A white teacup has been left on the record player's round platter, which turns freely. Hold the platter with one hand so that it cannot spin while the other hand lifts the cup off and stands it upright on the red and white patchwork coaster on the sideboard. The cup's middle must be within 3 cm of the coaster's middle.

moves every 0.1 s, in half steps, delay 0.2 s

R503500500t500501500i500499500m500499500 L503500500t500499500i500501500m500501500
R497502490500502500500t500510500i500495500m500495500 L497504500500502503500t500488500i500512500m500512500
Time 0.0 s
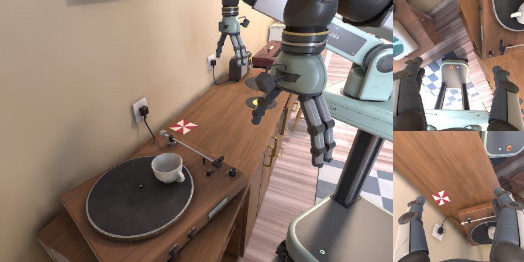C532 R531563471500600500551500414126t500425646i512574647m488574647e556512464 L540562334500600500450500586126t500575645i512426647m488426647e566510337

R491504475500506503500t500505500 L486508502498506506500i500512500m500512500
R480510454501510506500t500504500i500496500m500496500 L470516502496512512500t500489500i500511500m500511500
R467514434499516507500t500502500i500496500m500496500 L454524504494518518500t500493500i500511500m500511500
R456520413498522509500i500496500m500496500 L438530505493522525500t500494500i500511500m500511500
R447522398499526512500t500502500 L425536505491526531500t500495500i500511500m500511500
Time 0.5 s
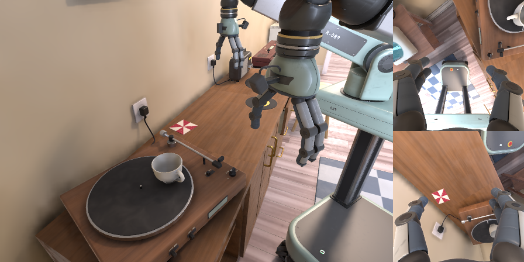C532 R528564466499600500547501412119t500432646i512568647m488568647e555513461 L536564334495600498454499589105t500562646i512439647m488439647e566511338

R443524387499528512500t500507501i500495501m500495501 L419540506490530533500t500494500i500511500m500511500
R441524383499528512500t500501500i500501500m500501500 L417540506489530534500t500493500i500511500m500511500
R441526383499528512500t500507501i500493501m500493501 L417542506490530535500t500492500i500511500m500511500
R441526383499528514500t500498499i500501499m500501499 L415542508490530535500t500491500i500512500m500512500
R441526383499528514500t500505501i500495501m500495501 L417542506490532535500t500491500i500512500m500512500
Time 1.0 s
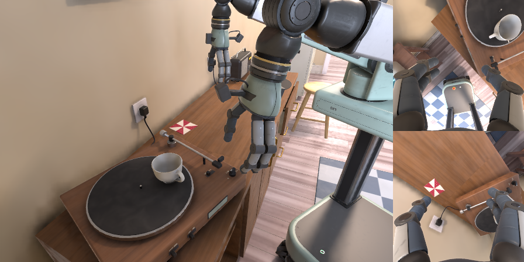C532 R516569443491600501528503404109t500437647i512563648m488563648e548517442 L518572336472596495474498596079t500552646i512457647m488457647e562519341

R439526382497528513500t500496499i500503499m500503499 L415542508490532535500t500491500i500512500m500512500
R439526382497530513500i500503499m500503499 L417542506489532534500t500492500i500512500m500512500
R439526382499530512500 L417544506490530535500t500489499i500513499m500513499
R441526383499528512500 L418548505490530535500t500488499i500512499m500512499
R441526383499528512500 L422556503490530535500t500488500i500506500m500506500
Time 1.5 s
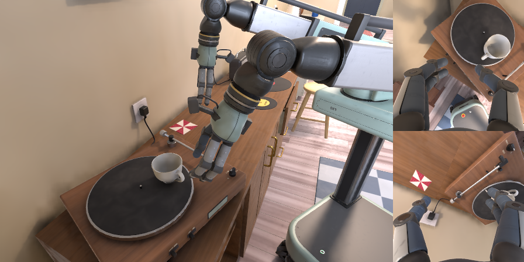C532 R501575417482598503506504400109t500436646i512563647m488563647e540522420 L498581338448585497498502600048t500539646i512474647m488474647e558532342

R441526383497528513500 L430564502490530535500t500488500i500504500m500504500
R441528383499528514500 L438574502490532535500t500488500
R443534385499528514500 L448582502490532535500t500496499i500504499m500504499
R443544387500528513500 L459590501489532534500t500488495i500512496m500512496
R449552400499528512500 L473588499490528533500t500495499i500503499m500503499
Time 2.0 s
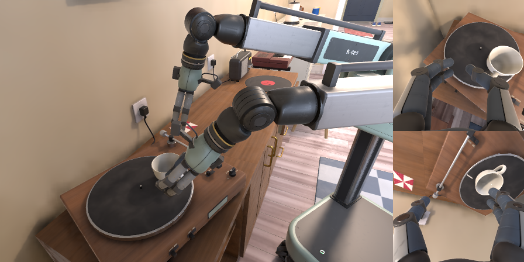C532 R487581391475596508483503401111t500435646i512564647m488564647e530527396 L480594339428569506520512597020t500521646i512483647m488483647e552550339

R459560415497524510500 L484582498492524529500t500489497i500506498m500506498
R473556441498518509500 L491566498494520524500t500502501i500497501m500497501
R483548464499514507500 L496550499494514518500t500504502i500494502m500494502
R493532479 L498530499496510512500t500505503
R499516492
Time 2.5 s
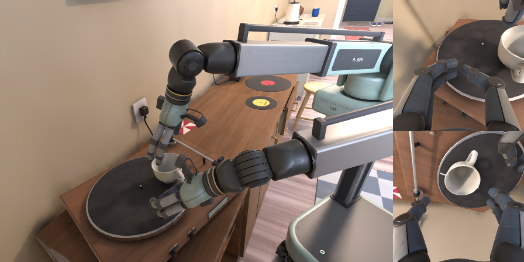C532 R477593373469594513465501406111t500435646i512564647m488564647e522537375 L474611339417553517534524591007t500513643i512489645m488489645e552574333

L502504497
hold
hold
hold
hold
hold
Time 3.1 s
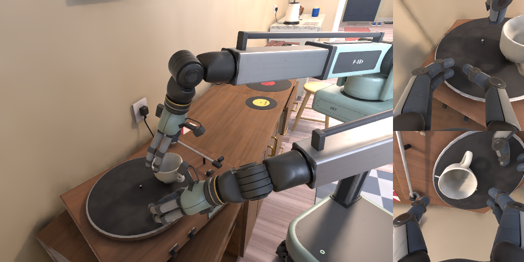C532 R476596371469594513463501407111t500435646i512564647m488564647e521541373 L474614339416550519536527589016t500517646i512484646m488484646e553580332

R506500499 L504500501
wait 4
L502508497
L502518497
L502520497
L503512500
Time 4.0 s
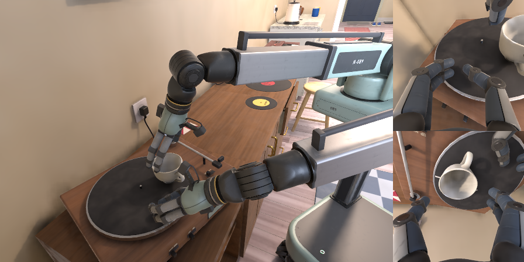C532 R477596371469594513463501407111t500435646i512564647m488564647e521541373 L474614339416550519536527589016t500517646i512484646m488484646e553580332

hold
hold
R500520500
R497540500499502502500 L503502500
R497562500 L503506500
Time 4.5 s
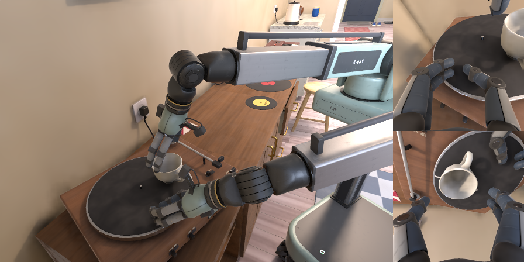C532 R477596371469594513463500407111t500435646i512564647m488564647e521541373 L474617339416550519536527589016t500517646i512484646m488484646e553582332

R497568500
R500562500 L501504498
R501548498 L501502498
R503530500 L501504498
L504504498
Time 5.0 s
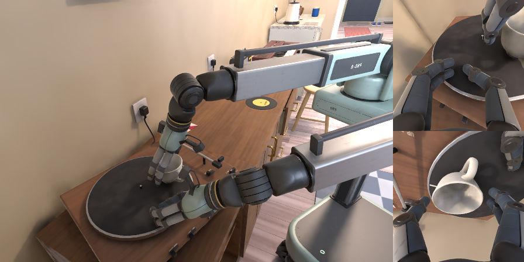C532 R476609371468594513462500408111t500435646i512564647m488564647e521551373 L474617339416550519536527589016t500517646i512484646m488484646e553583332

L503504500
L503504500
L503504500
L503504500
L501506498t500501500
L501508498
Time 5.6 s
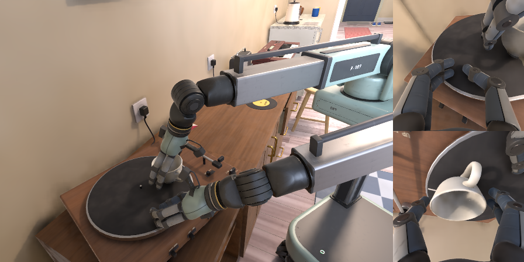C532 R476612371468594513462500408111t500435646i512564647m488564647e521555373 L474618339415550519536527589015t500516645i512484646m488484646e553583332

hold
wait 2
Rt500513500i500488500m500488500 Lm500501500
Lt500502500
Ri500488500m500488500 Lt500502500
Rt500505500i500488500m500488500 Lt500502501
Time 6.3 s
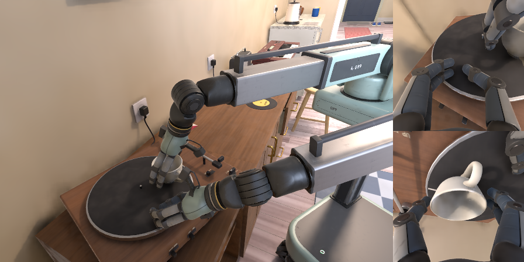C532 R476612371468594513462500408099t500442646i512558647m488558647e521555373 L474618339415549519536527589015t500516645i512484646m488484646e553584332

Ri500488500m500488500 Lt500502501
Rt500504500i500489500m500489500 L503506500
Rt500507499i500499500m500495500
Rt500498500i500499500m500499500
Rt500504500i500494499m500495499 Lt500503501
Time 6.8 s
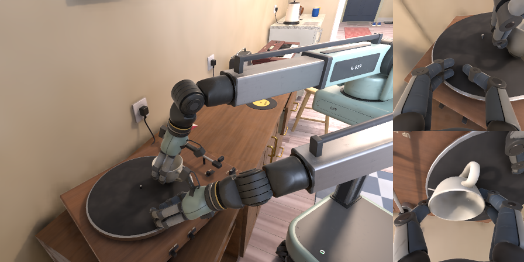C532 R476612371468594513462500408076t500450646i512543647m488542647e521555373 L474618339415549519536527589016t500517645i512484646m488484646e553584332

Rt500511500i500487499m500488499
Rt500518499i500485498m500486498 Lt500503502m500501501
Ri500486499
R502492501t500519499i500482498m500483498
R502478504t500518499
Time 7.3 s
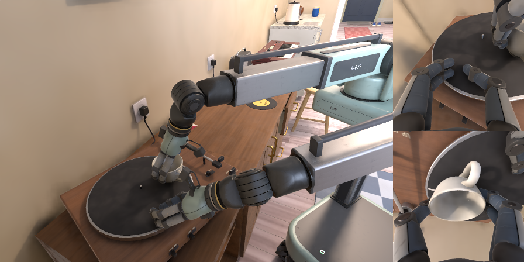C532 R476612371468594513462500408073t500452645i512542646m488541646e521555373 L474618339415550519536527589016t500517645i512484646m488484647e553583332

R502460514 Lt500503501
R504442528 L503506500
R504436556
R505444588 Lm500501499
R507462615
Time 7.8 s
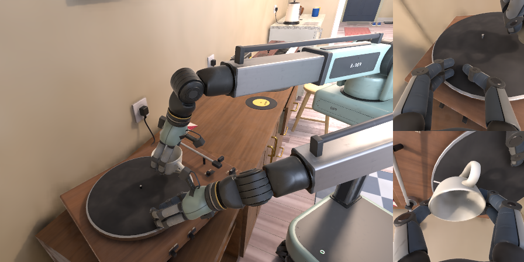C532 R476604375468594513462500408072t500452645i512542647m488541646e521550375 L474618339415550519536527589015t500517646i512484646m488484647e553583332

R506482629 Lt500503500
R506492633
R506498633
R508500633 Lm500499500
R508500633
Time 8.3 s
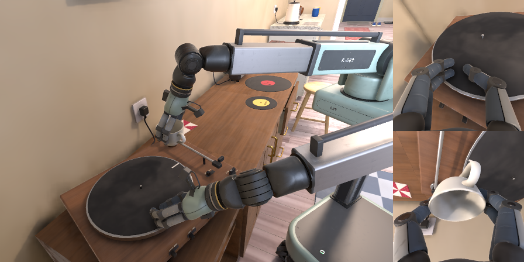C532 R476598401468594513462499407072t500452645i512542647m488541646e523543396 L474618339415550519536527589016t500517645i512484646m488485646e553583332

R507500635
R506498633
R506498633
R507500635 Lm500499501
R507506635
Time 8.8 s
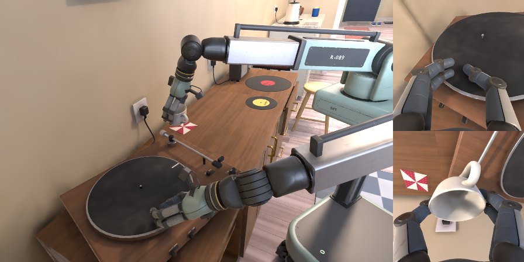C532 R477598431468594512462499407072t500452645i512542647m488541646e524543422 L474618339415550519536527589016t500517645i512484646m488485646e553583332

R506514633
R506530626
R507550619
R506572606 Lt500502501
R504592589
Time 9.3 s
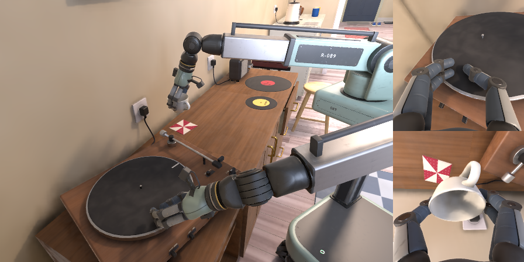C532 R478602460468594512462499407072t500452645i512542647m488541646e525545447 L474618339415550519536527589016t500517645i512484646m488484647e553583332

R506602568
R504600546 Lm500498500
R504584528
R502564517
R504540508
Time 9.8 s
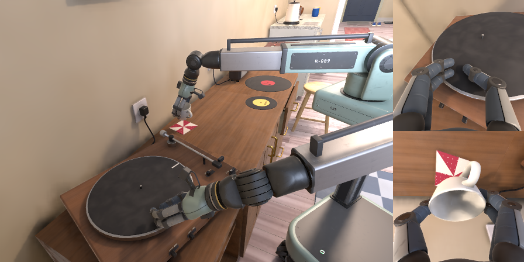C532 R478622477468594513462499407072t500452645i512542647m488541646e525561463 L474618339415550519536527589016t500517645i512484646m488484647e553583332

R503520502 Lm500501500
hold
hold
hold
Lm500501500
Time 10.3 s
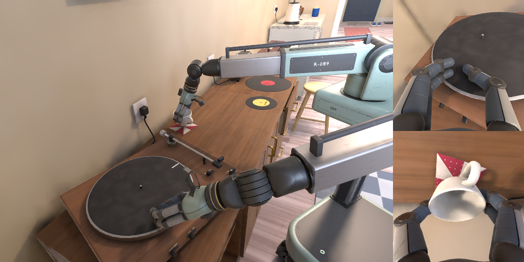C532 R479630479468594513462500408072t500452645i512542647m488541646e525569465 L474618339415550519536526589016t500517645i512484646m488483647e553583332

hold
R501498498
Lt500503502
R501498498 Lm500502500
hold
Lt500503501m500501500
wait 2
R503510500
R504522501
R504526501 Lt500503500m500500499
R503520500
hold
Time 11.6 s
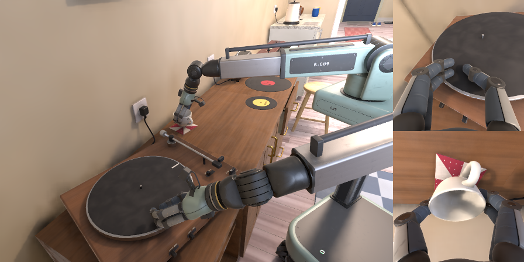C532 R479631479468594513462500408072t500452645i512542647m488541646e525571464 L474618339415550519536527589016t500517646i512484646m488484647e553583332

Lt500503501
hold
L501506498m500500501
hold
R501500498
hold
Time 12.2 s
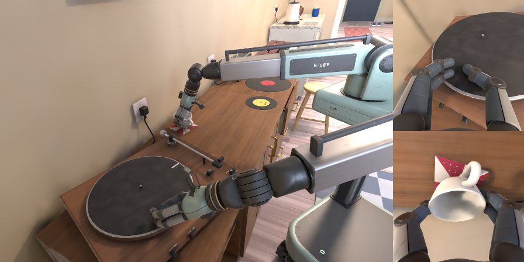C532 R479633479468594513462499408072t500452645i512542646m488541646e525572465 L474618339415550519536526589016t500517645i512484646m488484646e553583332

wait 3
Lm500499500
hold
hold
Rt500517499i500483498m500484498
Rt500508500i500492499m500492499 L503502500
Rt500499500i500501500m500501500 L503496500
Rt500498500i500502500m500502500 L503482500t500502501
Rt500496500i500504500m500504500 L501468498
Rt500490500i500514500m500515500 L503470500t500499500
Rt500480500i500521500m500523500 L503484500t500498499
